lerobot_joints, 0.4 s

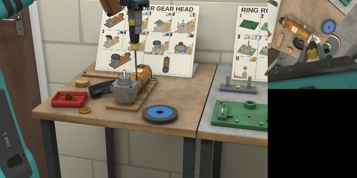R joints 42 -14 97 0 97 -161, 394 -294 261, 0 0 -100, -87 -49 0, 31. Camera -780 -347 532, 92 5 -38, 4 -100 -3
{"j1.pos": 41.5, "j2.pos": -13.6, "j3.pos": 97.1, "j4.pos": 0.0, "j5.pos": 96.5, "j6.pos": -160.9, "grip.pos": 28}

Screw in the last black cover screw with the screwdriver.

{"j1.pos": 41.5, "j2.pos": -13.6, "j3.pos": 97.4, "j4.pos": 0.1, "j5.pos": 96.4, "j6.pos": -105.0, "grip.pos": 20}
